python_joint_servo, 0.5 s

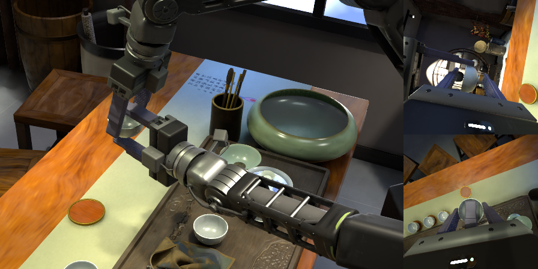R joints 7 27 -4 69 -29 71 47, 605 -420 250, 15 -20 -97, -79 -61 0, 64. L joints -15 86 46 61 -53 -17 -106, 610 -434 236, 43 -90 0, 0 0 -100, 68. Torso joints 460. Camera 857 443 865, -34 -74 -58, -92 38 6
right.servo_j([0.115, 0.468, -0.071, 1.198, -0.509, 1.238, 0.827])
right.gripper.move(0.064)
left.servo_j([-0.269, 1.503, 0.808, 1.068, -0.930, -0.298, -1.850])
left.gripper.move(0.068)
torso.move(0.460)

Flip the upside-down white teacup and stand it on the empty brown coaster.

right.servo_j([0.233, 0.668, -0.052, 0.970, -0.462, 1.196, 0.623])
right.gripper.move(0.054)
left.servo_j([-0.062, 1.229, 0.720, 1.596, -0.714, -0.512, -2.007])
